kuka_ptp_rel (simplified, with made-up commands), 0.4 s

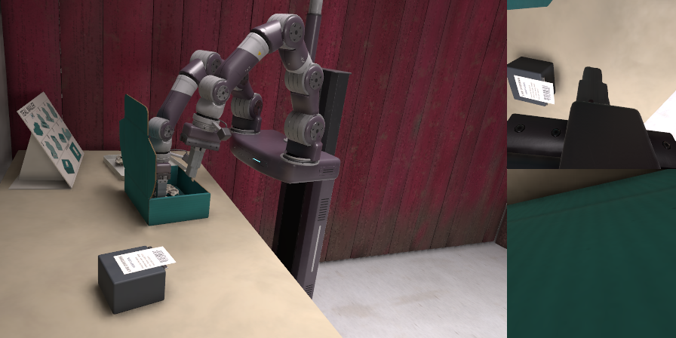R joints -26 44 21 78 0 37 26, 478 13 47, 1 0 -100, 0 -100 0, 58. L joints 9 13 15 106 5 34 -104, 465 246 210, 21 -1 -98, -98 1 -21, 0. Torso joints 672. Base. Camera 859 1165 551, -51 -80 -30, -86 50 11

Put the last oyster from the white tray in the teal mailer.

R: PTP_REL {A1 -0.48, A2 -6.41, A3 -0.46, A4 4.06, A5 -0.01, A6 2.78, A7 0.49}
L: PTP_REL {A1 0.00, A2 -0.11, A3 0.02, A4 0.12, A5 0.00, A6 -0.05, A7 0.00}
L: GRIP(0.1)
